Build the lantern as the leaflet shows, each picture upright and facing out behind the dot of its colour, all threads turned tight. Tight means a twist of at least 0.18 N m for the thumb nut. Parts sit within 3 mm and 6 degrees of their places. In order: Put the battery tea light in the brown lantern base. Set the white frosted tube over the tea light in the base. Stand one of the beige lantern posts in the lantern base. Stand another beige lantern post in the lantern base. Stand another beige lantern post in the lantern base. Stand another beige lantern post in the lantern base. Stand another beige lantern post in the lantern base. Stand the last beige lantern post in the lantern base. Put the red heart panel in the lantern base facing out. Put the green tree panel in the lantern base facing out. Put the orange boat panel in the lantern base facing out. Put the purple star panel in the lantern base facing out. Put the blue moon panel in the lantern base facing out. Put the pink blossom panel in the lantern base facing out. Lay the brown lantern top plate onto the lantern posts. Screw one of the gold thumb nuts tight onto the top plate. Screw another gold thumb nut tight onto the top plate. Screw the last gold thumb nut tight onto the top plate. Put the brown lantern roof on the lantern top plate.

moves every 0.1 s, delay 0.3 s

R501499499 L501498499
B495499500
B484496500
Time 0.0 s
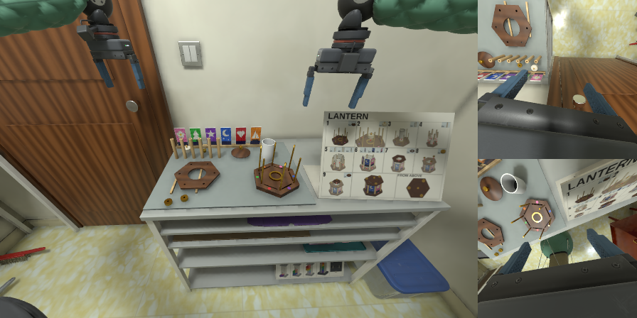C535 R562533361500600500599500483110e664497289 L405529397500600500401500517110e331502298

B475494500
B474494501
R501497496 B485496500
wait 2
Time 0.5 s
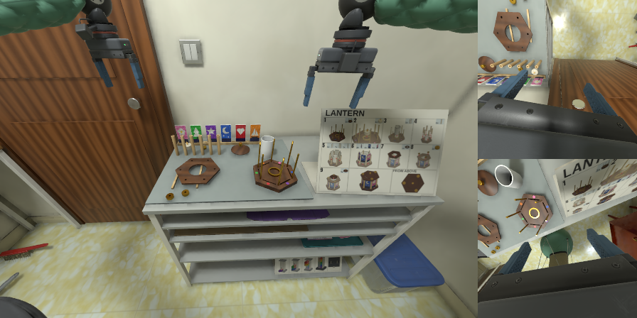C535 R562533361500600501599500483110e664497290 L405528396500600501401500517110e330502300

hold
hold
hold
hold
hold
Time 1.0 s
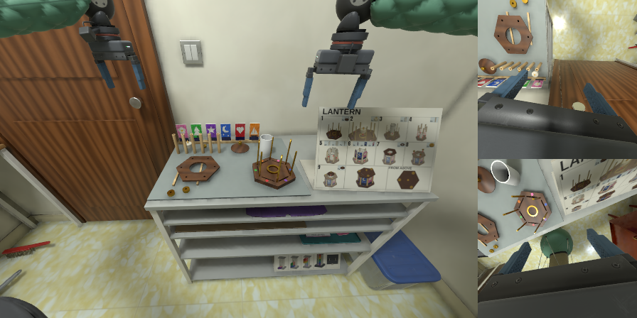C535 R562534361500600500599500483110e664497288 L405529397500600500401500517110e331502298

hold
hold
R507499495 L504502502500507500460
R516498490 L509506505500516500460
R530498484 L516513512500530500460e511498519
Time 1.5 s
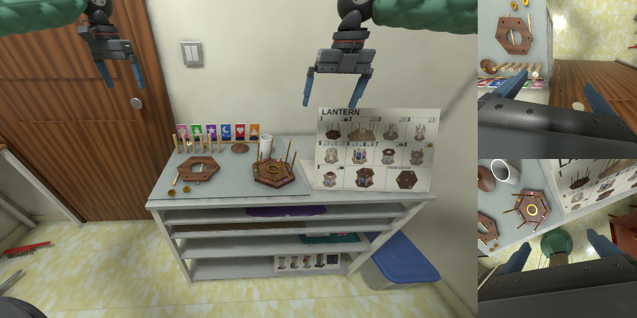C535 R562534361500600500599500483110e664497289 L405529397500600500401500517110e331502298

R542498479 L521520519501542500463e515499525
R549499476e527518464 L524524523501548500500e517501529
R551499474e527520461 L525526524500551500500e519503531
R551498473e526522460 L524526524500551500500e519504532
R550498474e523524461 L523525524501551500500e520505532
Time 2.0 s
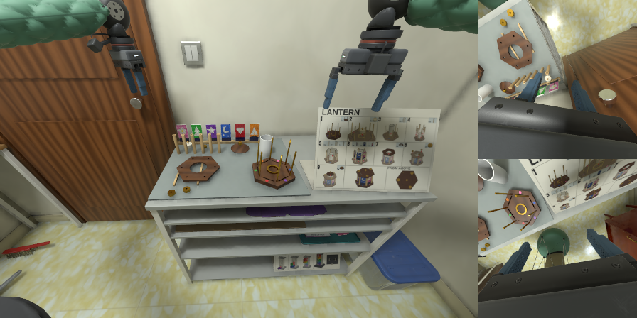C535 R583533351500600500599500483110e675504274 L415540407500600500437500578050e336502308

R545498477e518522466 L524525524501552500500e520506531
R537499480e513518473 L524526523501551500500e522508532
R527498486 L525527524500552499500e523509532
R515499492 L522527522500552500500e522511530
R506499496 L517529518501552500500e517514526
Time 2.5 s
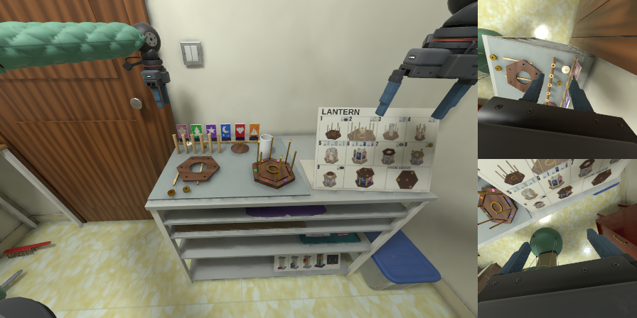C535 R605533340500600500599500483110e687516252 L427553420500600500520500598050e345505323

L512533513501551499500e512517521
L506537506501552499500e506521516
L501541501501549500500e502523512
L500541499500532500500e501522510
L500541499500517500500e502519509
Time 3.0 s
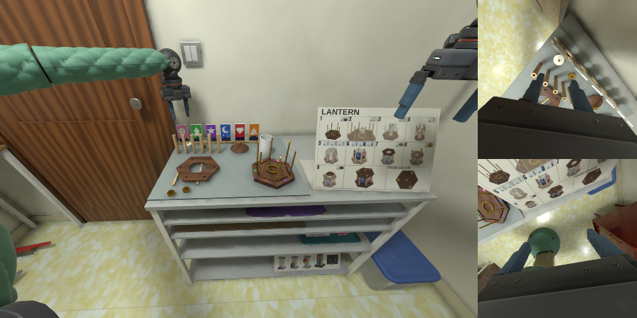C535 R609533338500600500599500483110e689518248 L435572429500600500593500536050e351513333

L500536499e503515508
L500528499e503511507
L499519499e504508507
L499511499
L500504499
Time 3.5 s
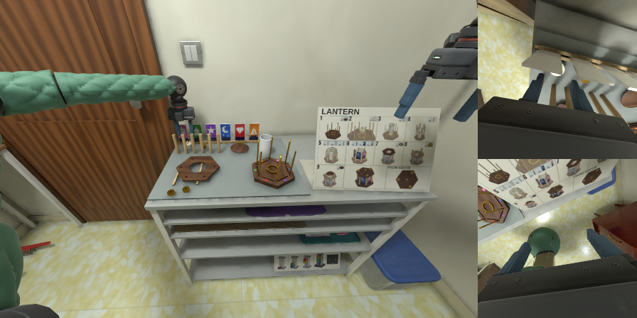C535 R609533338500600500599500483110e689518248 L436594429500600500600500504050e350522336

hold
hold
hold
L499498499
hold
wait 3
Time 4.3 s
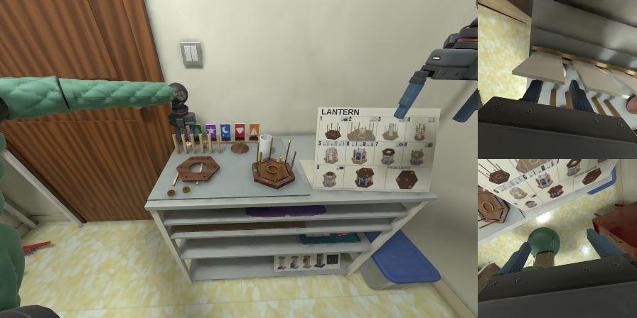C535 R609533338500600500599500483110e689518248 L435596429500600500600500505050e350523336

hold
R499497498 L500497498
hold
hold
L499499499
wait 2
L500504499
L500509499500501500500
L499515499
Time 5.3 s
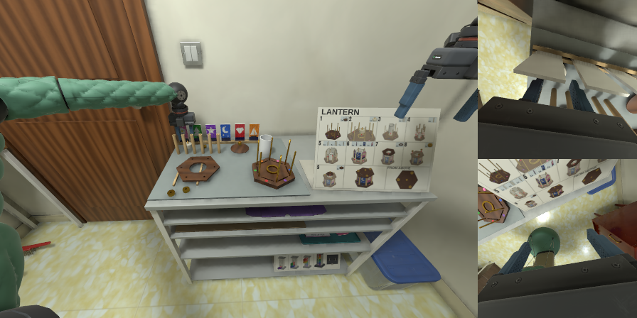C535 R609533338500600500599500483110e689518248 L435596428500600500600500505050e350523336

L499519499
L499517499e504505505
L500509499501500499500
L500503499
L499500498500500500500
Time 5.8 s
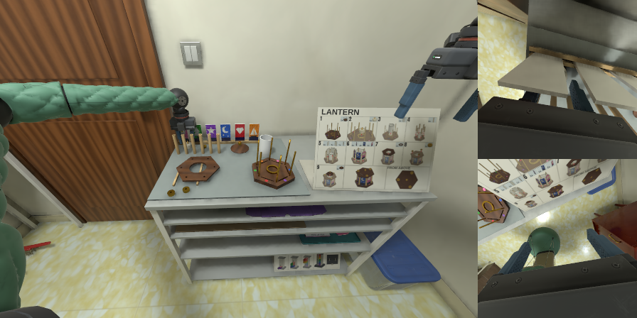C535 R609533338500600500599500483110e689518248 L435604428500600500600500504050e350526337

hold
hold
L500499499500500500484
hold
hold
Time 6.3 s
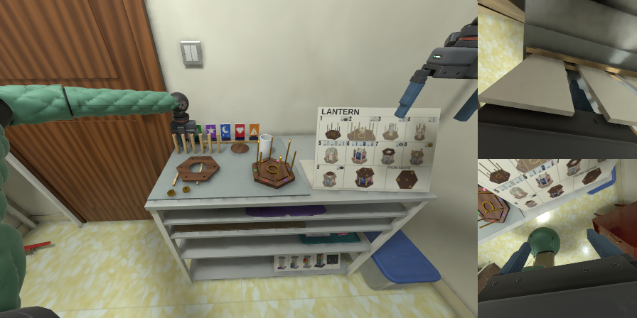C535 R609533338500600500599500483110e689518248 L435606428500600500600500504050e350526337

hold
L500497499
L500489500500499500497
L500479500
L500462499500498500500e504488500
L500447498500496500500e505482499
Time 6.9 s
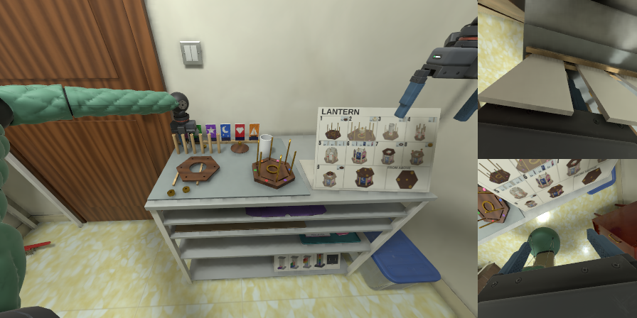C535 R609533338500600500599500483110e689518248 L435604428500600500600500505037e350526337

L504438497500494500500e507478499
L509438494500494500500e510478501
L523449487500494500500e514479505
L538460480500493500500e519480509
L549476474500493500500e523482513
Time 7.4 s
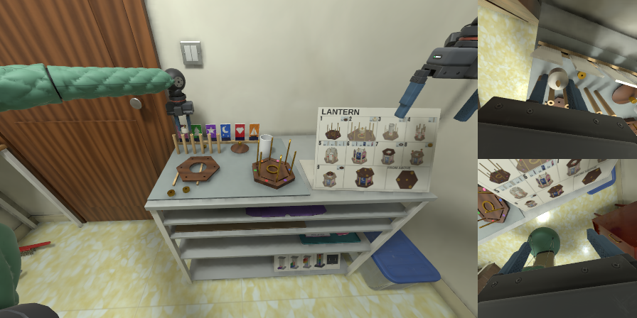C535 R609533338500600500599500483110e689518249 L437577427501600500599499513037e350516334

L555491470500494500500e525486516
L557496469500495500500e528487518
L555499470500495500500e531488519
L557499469500495500500e533488519
L556499469499495499500e536488520
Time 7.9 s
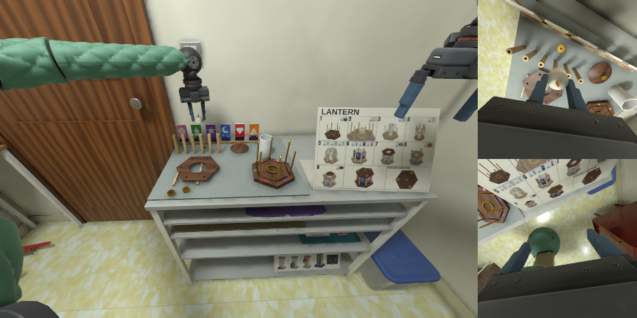C535 R609533338500600500599500483110e688518249 L463566414500600501597500524037e360506339

L554499470499495499500e537488519
L556499469500494499500e541487519
L555499470500494500500e543488518
L555498470500495500500e546489518
L555499470500495499500e547489516
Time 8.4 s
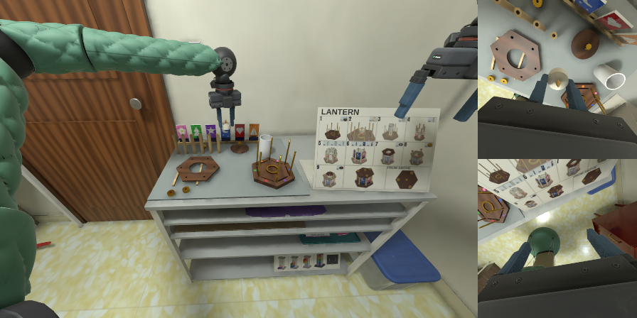C535 R609533338500600500599500483110e688518248 L498566395500600500594500535037e379497347

L556500469500495499500e549489515
L553505470500494499500e550493515
L549514473500494499500e550498515
L534531481500494500500e539508516
L516544491500495500500e525518516
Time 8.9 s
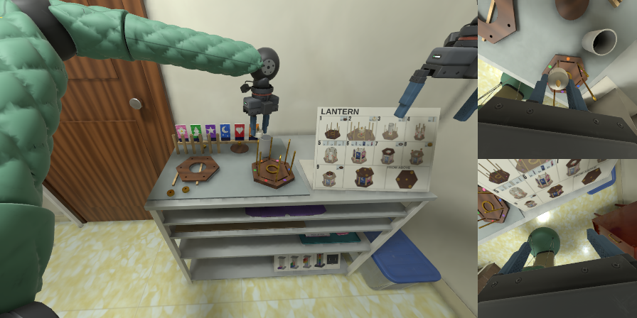C535 R609533338500600500599500483110e688518249 L525567381500600500590500544037e403489354

L505546496500495499500e515520514
L500541498500496499500e511521513
L499532499e509518511
L499524499500499500500e508513508
L499516499
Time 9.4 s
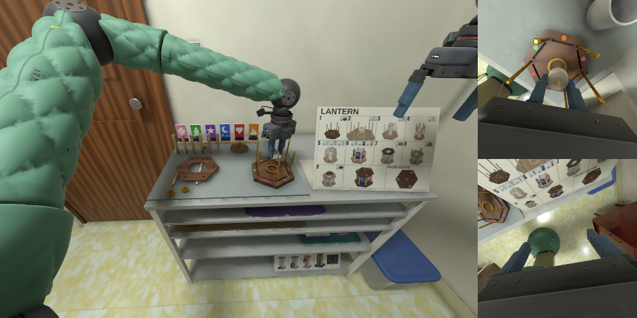C535 R608533338500600500599500483110e688517249 L536589375500600500585500553037e415495360

L499508499
L498503500
hold
hold
hold
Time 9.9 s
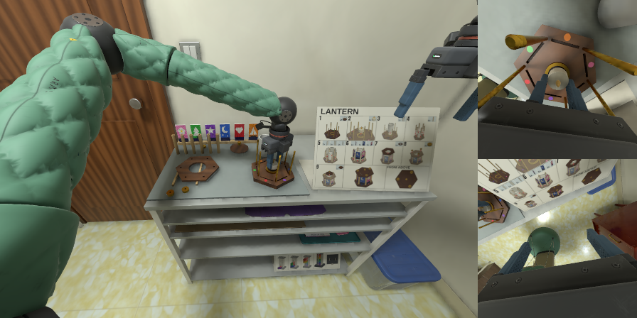C535 R608533338500600500599500483110e688517249 L535597375500600500585500553037e417499362

hold
L499501499
L499504499
L499505499
L499504499
L499503499
L499504499
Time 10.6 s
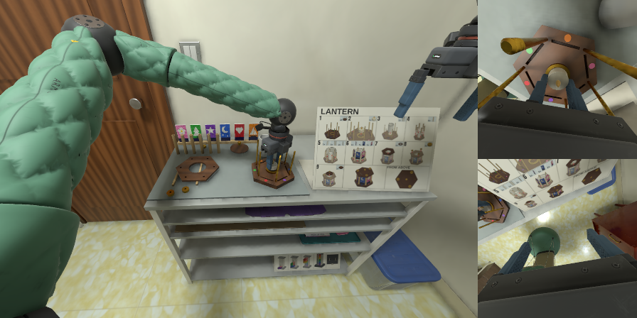C535 R608533338500600500599500483110e688517249 L535599375500600500585500553037e417500363

hold
hold
hold
L499495500
L499490500
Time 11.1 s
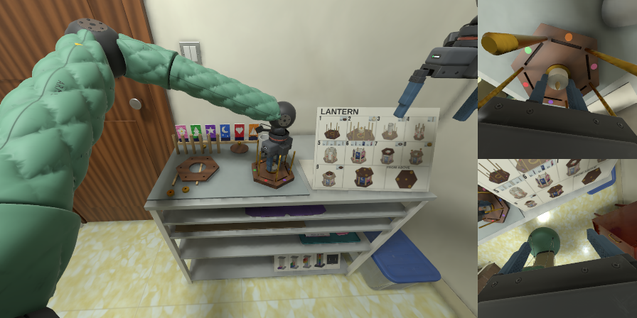C535 R608533338500600500599500483110e688517249 L536600375500600500585500553037e417500364

L499491499
hold
hold
hold
hold
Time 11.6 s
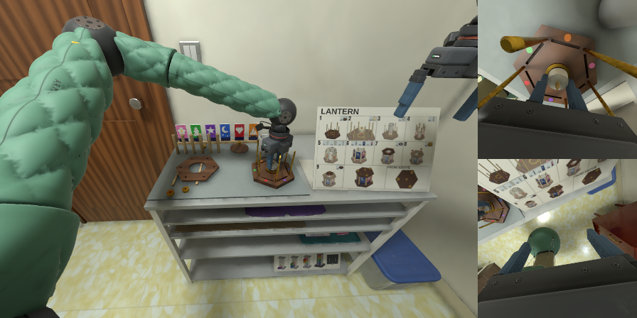C535 R608533338500600500599500483110e688517249 L535598375500600500585500553037e417500363

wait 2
L499498500495500496500e494512504
L499498500490500493500
L498498500490500493500
L498498499492500494500
hold
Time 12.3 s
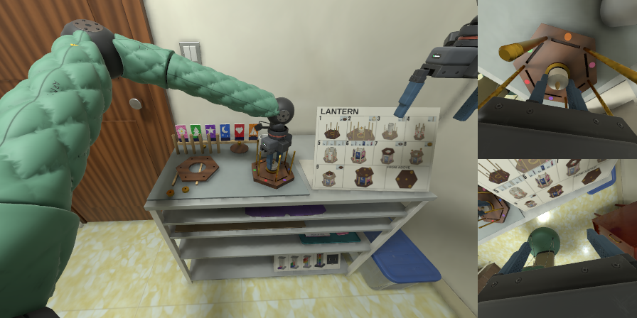C535 R608533338500600500599500483110e687517249 L535598375506599491585500553037e413503364

hold
hold
hold
hold
hold
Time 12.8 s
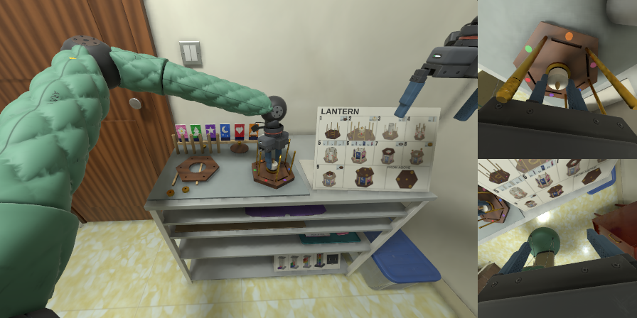C535 R608533338500600500599500483110e688518249 L535597375510599486585499553037e409508365

hold
hold
L500501498499500499500
L500503498
L499502499499500500500
L499501499
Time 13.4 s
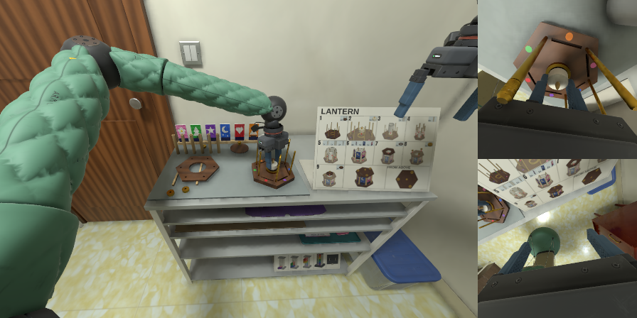C535 R608533338500600500599500483110e688517249 L535598375510598486585499553037e409508365

L499502499
L499503499
L499503499
L499503499e506504503
Le505502502
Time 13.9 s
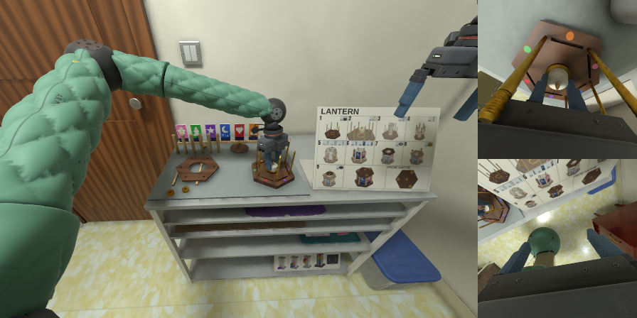C535 R608533338500600500599500483110e688517249 L536600375510598484585500553037e409510365

hold
hold
hold
L499499499
hold
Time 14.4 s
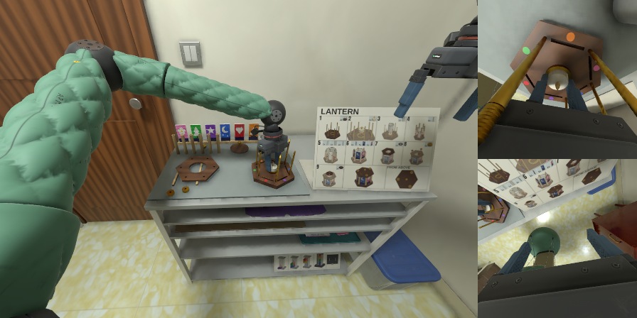C535 R608533338500600500599500483110e688517249 L535601375510598484585500553037e410509365

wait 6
L499499499500500500540
hold
hold
hold
hold
hold
L499496500
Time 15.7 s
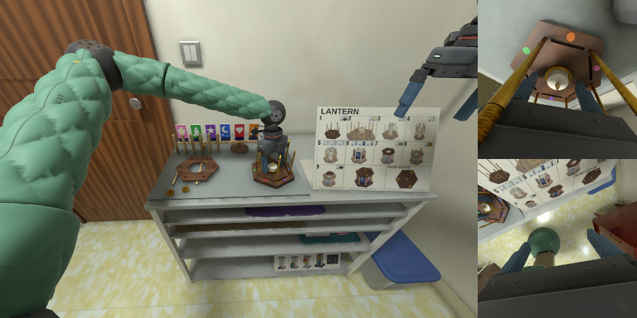C535 R608533338500600500599500483110e688517249 L535601375510598484585500553077e410509365

L498491501
L498482501
L497466502501500500500e500488495
L497452503502500501500e500479492
L497444505503500502500e502475490
L497447513504500503500e505479492
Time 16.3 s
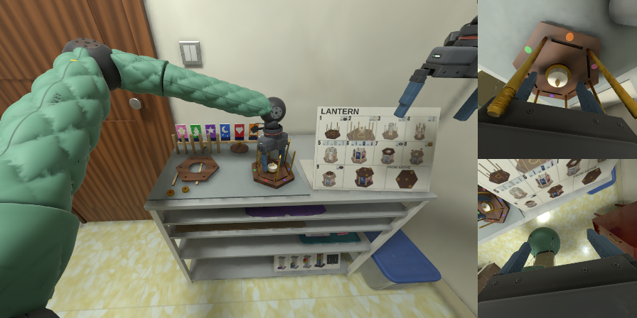C535 R608533338500600500599500483110e688517249 L535595375510598484585500553077e408506363

L497461532504500503500e510488497
L496478548504500503500e514498503
L495492556504500502500e516506507
L495501556504500502500e518511509
L495512547504500503500e519514511
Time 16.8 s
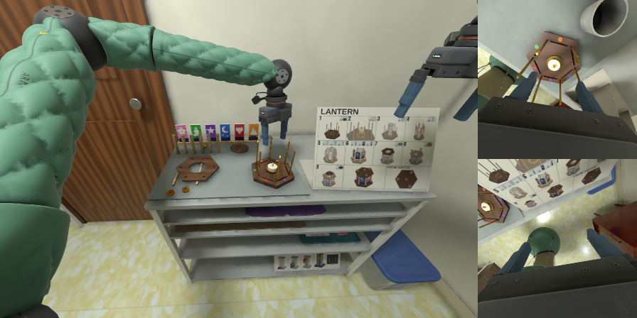C535 R608533338500600500599500483110e688518249 L534570390505600492585500553077e410496360

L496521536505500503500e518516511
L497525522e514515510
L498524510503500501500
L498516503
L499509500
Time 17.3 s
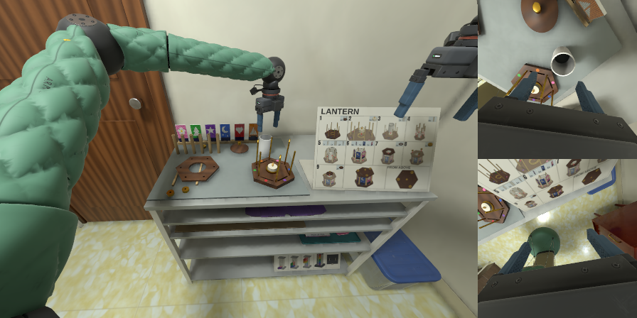C535 R608533338500600500599500483110e688517248 L532576411501600498585500553077e416501363

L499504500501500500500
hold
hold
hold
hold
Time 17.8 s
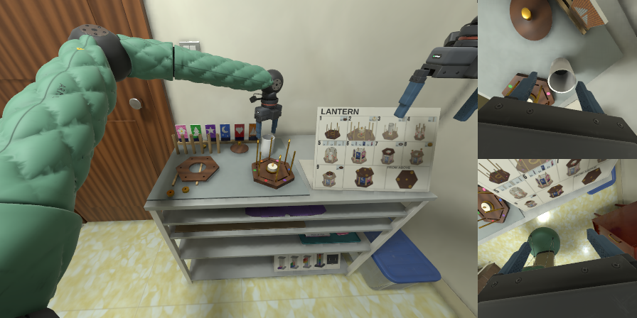C535 R608533337500600500599500483110e688518248 L532583413500600500585500553077e417503364

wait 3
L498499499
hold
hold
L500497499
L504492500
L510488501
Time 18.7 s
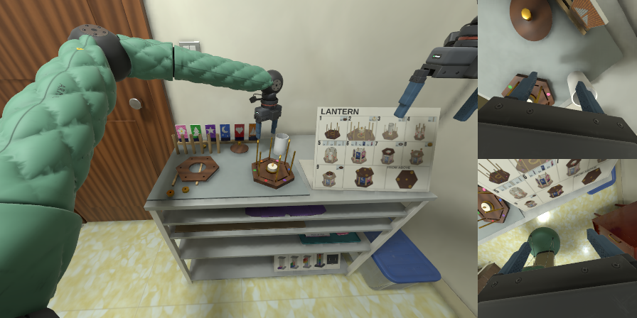C535 R608533338500600500599500483110e688518249 L532584413500600500585500553077e417503364

L525491503e531503506
L538496504e544505508
L537501504e543509508
L528502503e535510507
L515504502
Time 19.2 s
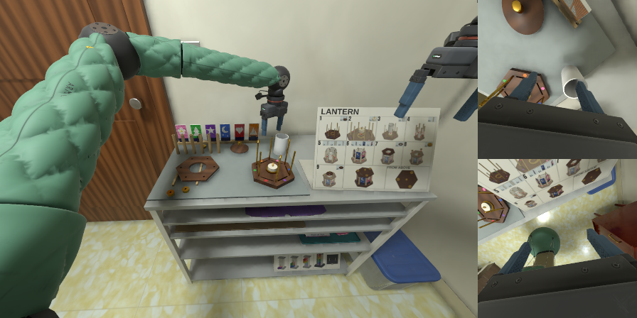C535 R608533338500600500599500483110e688518249 L543580415500600500585500553077e427502365

L505505500
L500504499
L499501499500500500500
hold
hold
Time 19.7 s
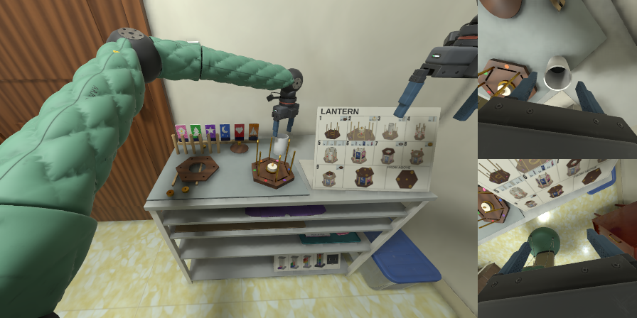C535 R608533337500600500599500483110e687517249 L551583416500600500585500553077e435504367

hold
hold
L499507499
L500515499
L500517499e509513505
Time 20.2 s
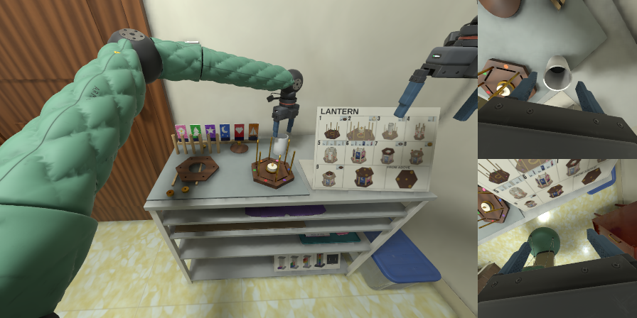C535 R608533337500600500599500483110e687517249 L551583416500600500585500553077e435504367

L499513499e508510504
L499506499
hold
hold
L499499499
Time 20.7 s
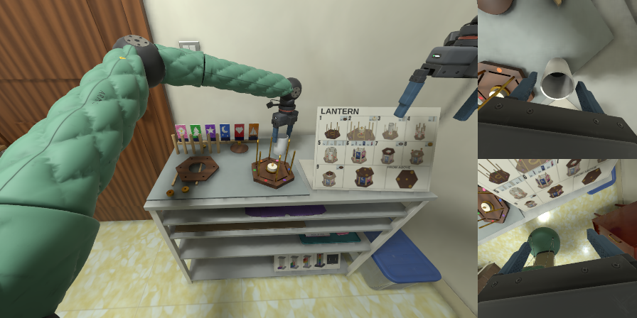C535 R608533337500600500599500483110e687517248 L551591416500600500585500553077e436508368

L499499499500500500479
hold
hold
hold
L499497499
L499489499
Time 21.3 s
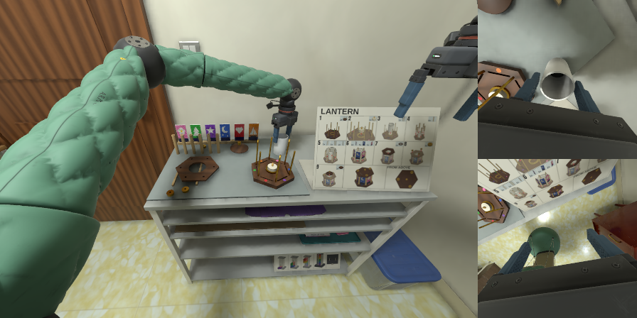C535 R608533337500600500599500483110e687517249 L551591416500600500585500553058e436508368

L499478499
L499462499e505489496
L498447498e505481492
L497438495e503478490
L495438489e500478490
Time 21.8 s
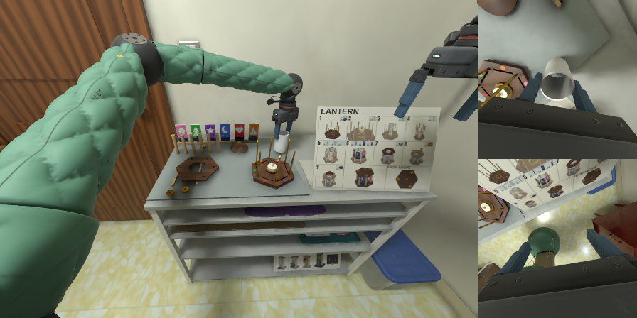C535 R608533337500600500599500483110e687517248 L551582416500600500585500553058e435504367

L489447474e490478489
L482459459e479479487
L477476447e472483487
L475492443e470488489
L475504442e471493491
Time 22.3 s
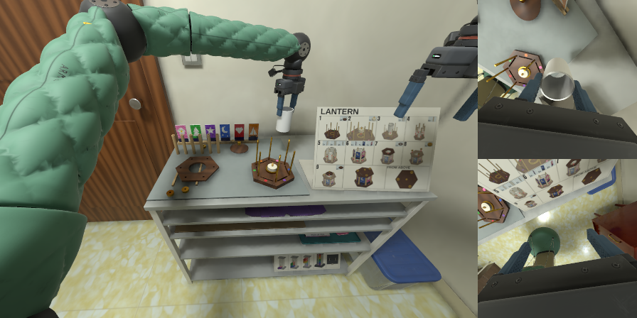C535 R608533337500600500599500483110e687517249 L547553405500600500585500553058e428489359

L477514445e475498494
L484531462e486509502
L491546480e497518510
L496549493e504522514
L498543497e506521514
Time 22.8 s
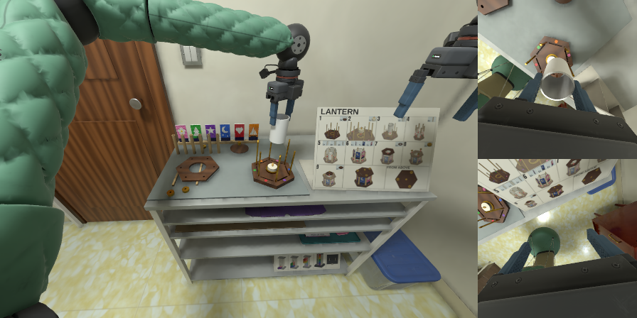C535 R608533338500600500599500483110e688517249 L535561378500600501585500553058e412484354

L498533498e507517511
L499525498e507514509
L499516499
L499509499
L499503499
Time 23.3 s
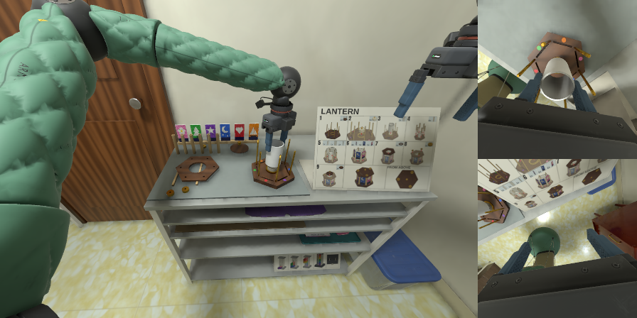C535 R608533338500600500599500483110e688517249 L535580376500600500585500553058e413492358

L499500499
hold
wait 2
L499501499
L499504499
L499505499
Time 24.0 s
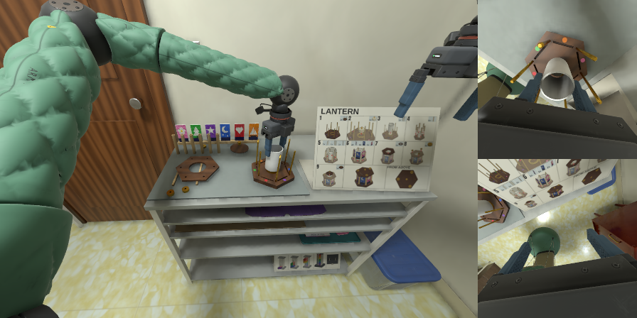C535 R608533338500600500599500483110e688517249 L535582376500600500585500553058e413493359

L499504500
L499503499
L500502499
L499501499
L499500499
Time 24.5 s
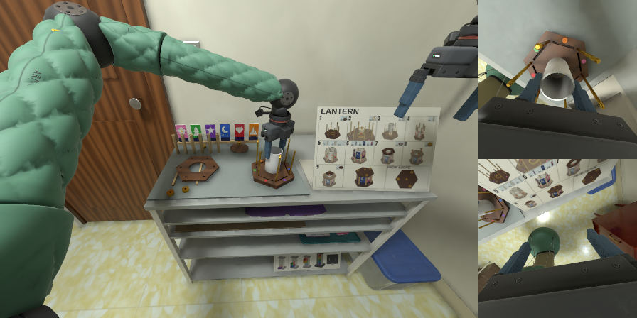C535 R608533338500600500599500483110e688517249 L535586376500600500585500553058e414495360

hold
hold
L499499499500500499512
hold
L499499499500500500500
hold
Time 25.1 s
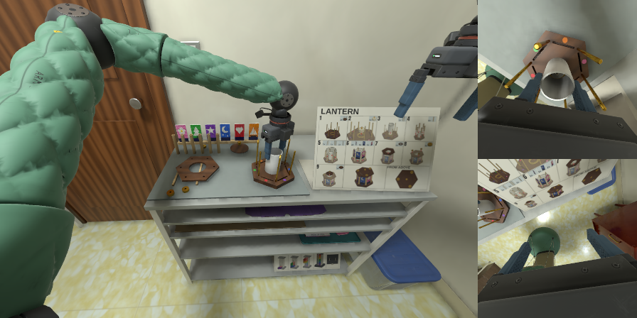C535 R608533338500600500599500483110e688517249 L535586376500600500585500553058e414495360

hold
hold
L499494499
L499486499e503496499
L497474501500499500500e500490495
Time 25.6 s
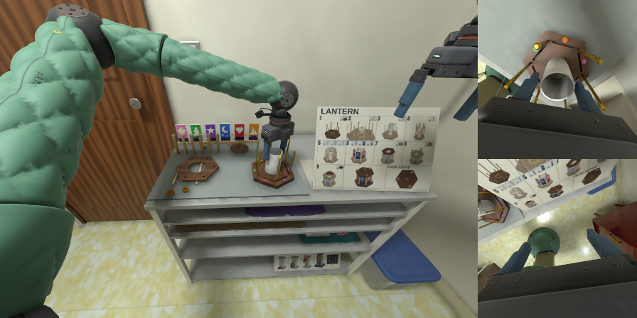C535 R608533338500600500599500483110e688517249 L535586376500600500585500553070e414495360

L494460503500498500500e496487492
L482464511500496500500e485493492
L463482523500493500500e471503494
L450499532500492500500e464511495
L447503534500492500500e464514495
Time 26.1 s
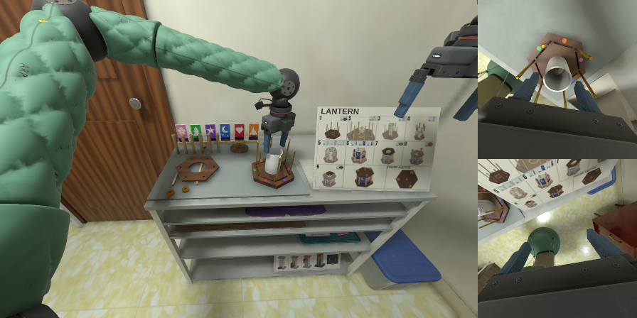C535 R608533338500600500599500483110e687517249 L533573377500600500583500555070e409489356

L449503533500492500500e467514494
L449502533500492500500e468513493
R500498498 L449502533501492500500e472514494
L447502533501492500500e472514493
L450502531500493500500e477514494
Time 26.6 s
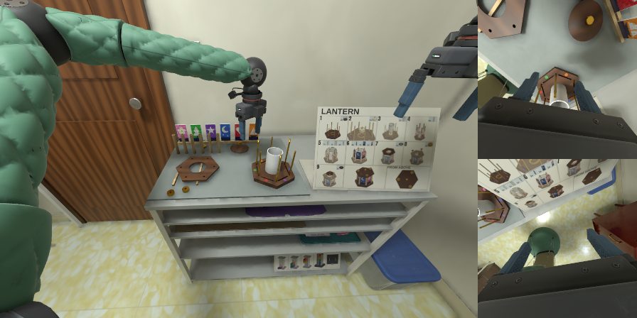C535 R609533338500600500599500483110e688517249 L507573395500600499574500567070e388495350

L456502528500494501500e483512496
L465504522501494501500e489511499
L476508515501495500500e493510501
L487511508500497500500
L494510502
